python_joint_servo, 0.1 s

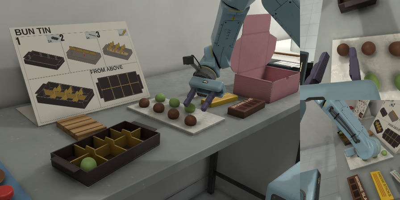R joints -34 40 -42 120 47 101 -7, 466 176 65, -13 80 -59, 99 16 -1, 47. Torso joints 465. Camera -94 827 369, 71 -63 -33, -66 -75 2
arm.servo_j([-0.598, 0.693, -0.729, 2.100, 0.812, 1.764, -0.126])
arm.gripper.move(0.047)
torso.move(0.465)

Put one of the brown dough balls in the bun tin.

arm.servo_j([-0.600, 0.697, -0.727, 2.102, 0.818, 1.761, -0.129])
